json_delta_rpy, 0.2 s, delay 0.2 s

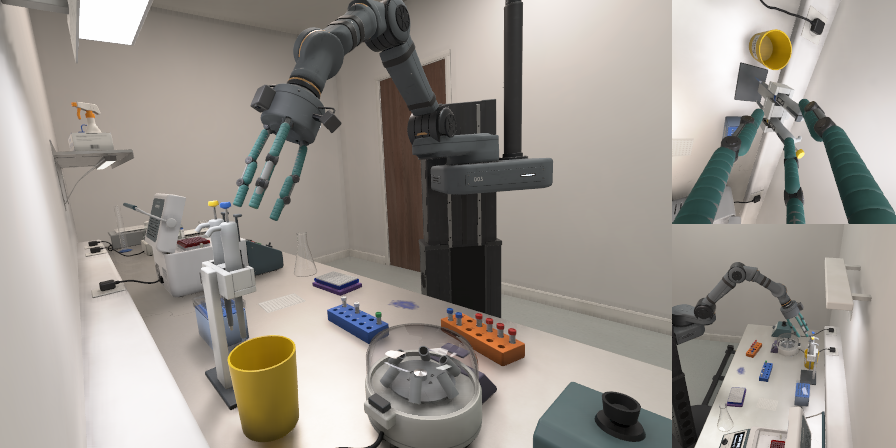R 532 -530 312, 33 -40 -86, 94 22 26, 60. Base. Camera 1089 -376 364, -98 -4 -17, -3 100 -8

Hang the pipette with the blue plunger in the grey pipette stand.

{"arm": {"position": {"x": -15.7, "y": 18.4, "z": 18.8}, "grip": 0.66}}
